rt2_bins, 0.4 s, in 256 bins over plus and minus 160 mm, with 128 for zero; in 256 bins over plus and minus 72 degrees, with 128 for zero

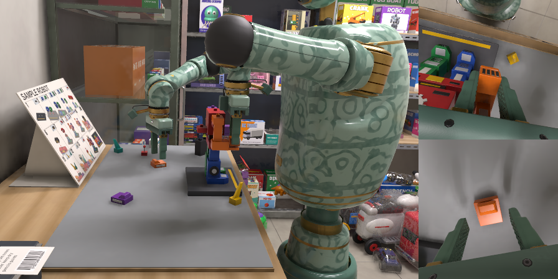R 511 -167 56, 0 0 -100, 45 -89 0, 58. L 294 57 170, 0 0 -100, -3 100 0, 27. Base. Camera 436 1020 416, -7 -97 -25, -100 6 5

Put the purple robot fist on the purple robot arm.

0 128 128 128 128 128 128 121 128 127 124 128 128 128 254 128 128 128
